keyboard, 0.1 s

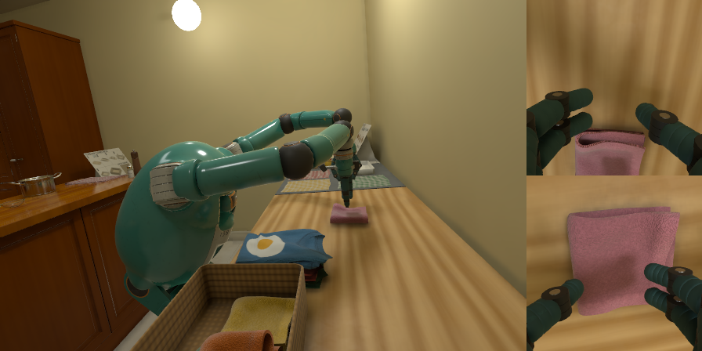R 256 295 952, 3 99 10, 30 -11 95, 51, tips 0 -35 145, 12 33 147, -12 34 147. L 305 256 1125, -1 100 0, 97 1 -23, 36, tips 0 27 145, 12 -26 147, -12 -26 147. Base. Camera 1156, -2 18 98, 99 12 0

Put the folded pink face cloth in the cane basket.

R> a1 f2 s7 i1
